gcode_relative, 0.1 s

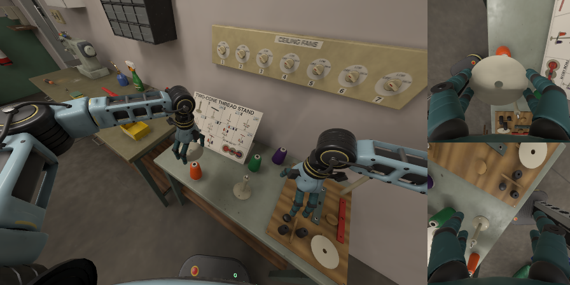R 351 -239 219, -1 0 -100, -100 1 1, 112, tips 19 -65 131, 19 65 131, -19 65 131, -19 -65 131. L 487 127 237, 0 0 -100, 86 -50 0, 85, tips 19 51 131, 19 -51 132, -19 -52 132, -19 51 132. Base. Camera 133 6 675, 68 5 -73, 8 -100 0

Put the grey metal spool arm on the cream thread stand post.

T1 G91 G1 X3.6 Y-11.3 Z-6.9 A0.0 B0.0 C2.7 S91.3
T2 G91 G1 X0.0 Y0.0 Z0.0 A0.0 B0.0 C0.0 S70.7
